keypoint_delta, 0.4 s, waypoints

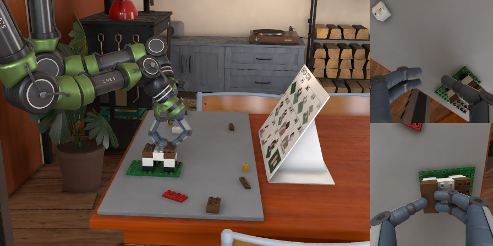R -45 516 1292, 0 100 -1, -99 0 10, 12, tips 0 -16 130, 12 13 131, -12 13 130. L -59 497 1447, 0 100 0, 51 0 -86, 33, tips 0 26 130, 12 -24 131, -12 -25 131. Base. Camera 610, 0 33 95, 100 0 0

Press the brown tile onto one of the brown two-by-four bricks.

R505500503489500503513500500t500518488i500486493m500487493 L500500500503501496498501504t500500500i500500500m500500500 B500500500
